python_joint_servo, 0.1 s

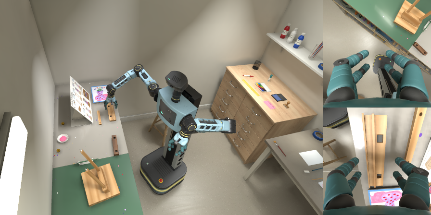R joints 70 104 -95 102 89 -62 19, 320 -552 85, 5 -2 -100, 94 -35 5, 78, tips 19 -47 131, 19 47 131, -19 47 131, -19 -47 131. L joints 32 131 4 119 -45 87 -51, 340 335 476, 31 0 -95, 26 -96 9, 36, tips 19 26 131, 19 -26 131, -19 -26 131, -19 26 131. Torso joints 715. Base. Camera 974 801 1589, -50 -51 -70, -78 61 12
right.servo_j([1.227, 1.810, -1.662, 1.776, 1.548, -1.087, 0.325])
right.gripper.move(0.078)
right.move_thumb(0.019, -0.047, 0.131)
right.move_index(0.019, 0.047, 0.131)
right.move_middle(-0.019, 0.047, 0.131)
right.move_ring(-0.019, -0.047, 0.131)
left.servo_j([0.552, 2.290, 0.073, 2.069, -0.790, 1.516, -0.883])
left.gripper.move(0.036)
left.move_thumb(0.019, 0.026, 0.131)
left.move_index(0.019, -0.026, 0.131)
left.move_middle(-0.019, -0.026, 0.131)
left.move_ring(-0.019, 0.026, 0.131)
torso.move(0.715)
base.move(0.000, 0.000, 0.000)

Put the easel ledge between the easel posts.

right.servo_j([1.198, 1.776, -1.704, 1.742, 1.544, -1.016, 0.326])
left.move_index(0.019, -0.027, 0.131)
left.move_middle(-0.019, -0.026, 0.132)
